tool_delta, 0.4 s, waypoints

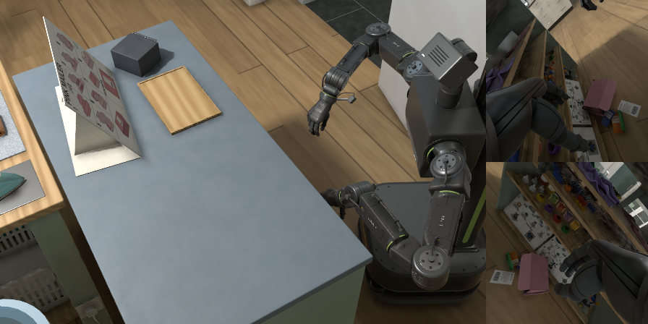R 207 1498 1474, 0 100 0, -71 0 -71, 18, tips 13 24 104, 20 55 105, 5 54 105, -8 34 56, -18 32 50. L 216 1497 1117, 0 100 0, 70 0 -72, 69, tips 13 2 105, 18 -80 105, 3 -80 106, -11 -81 102, -23 -81 89. Base. Camera 2089, -4 75 66, 100 5 0

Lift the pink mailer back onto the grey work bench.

R500500609500500500501i500501500l500500499 L500500609500500500501t500500500i500500500m500500500r500500500l500500500 B500500500
